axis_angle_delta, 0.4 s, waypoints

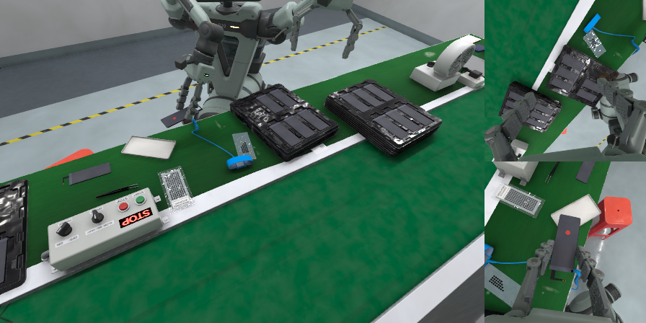R 574 18 120, 40 -29 -87, -59 -81 0, 47. L 506 390 333, 0 0 -100, 0 -100 0, 116. Camera 1167 370 631, -63 -16 -76, -28 96 2

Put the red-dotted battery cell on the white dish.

right position: 5.8 -5.5 -0.5; rotation: -0.01 -0.02 -1.00 27.5; gripper: 3.8
left position: 0.0 0.0 0.0; rotation: -0.02 1.00 0.07 0.1
